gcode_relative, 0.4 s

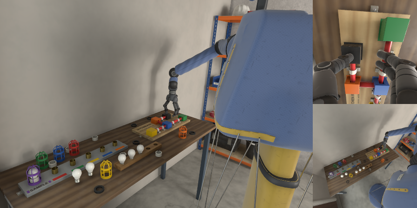R 487 -759 80, 1 2 -100, -89 45 0, 64, tips 0 -44 178, 15 43 178, -15 43 178. Base. Camera 239 964 744, 21 -92 -32, -97 -23 5

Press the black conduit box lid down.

G91 G1 X0.3 Y0.5 Z10.5 A0.0 B0.0 C0.0 S74.3
M100 (thumb) 0.0 -5.1 -1.0
M100 (index) 0.0 3.6 -0.1
M100 (middle) 0.0 3.6 0.0
